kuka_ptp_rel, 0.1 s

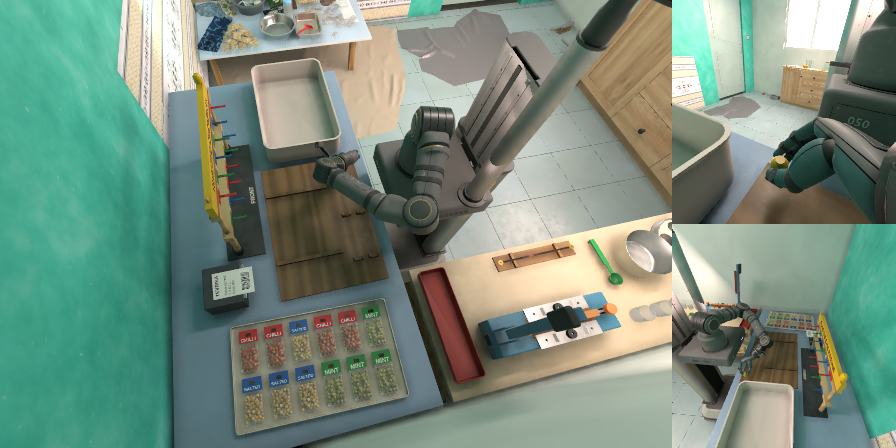R joints -74 100 -72 125 52 80 145, 262 -128 61, -1 -65 -76, -100 -6 7, 14, tips 13 24 104, 17 50 105, 3 51 105. Torso joints 539. Base. Camera 492 569 1001, -13 -42 -90, -97 23 3

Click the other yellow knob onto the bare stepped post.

PTP_REL {A1 -1.98, A2 -0.86, A3 -2.32, A4 -0.75, A5 -1.83, A6 -0.39, A7 -1.75}
GRIP(0.6)
